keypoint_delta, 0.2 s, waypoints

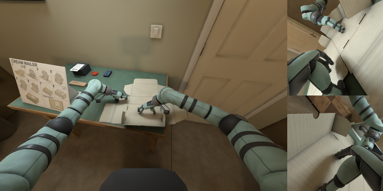R 21 541 333, -3 100 1, -100 -3 5, 81, tips 13 -9 102, 18 88 105, 3 89 105. L -156 549 449, 25 95 19, -97 23 9, 30, tips 13 -10 91, 13 -68 92, 5 -37 62. Base. Head 0 40. Camera 554, 0 74 67, 100 0 0

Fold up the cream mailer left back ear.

R499511501493498499513501496t495504500i500501500m502497501 L502503501506498500497500500t499500500i500500500m500501500 B500500500
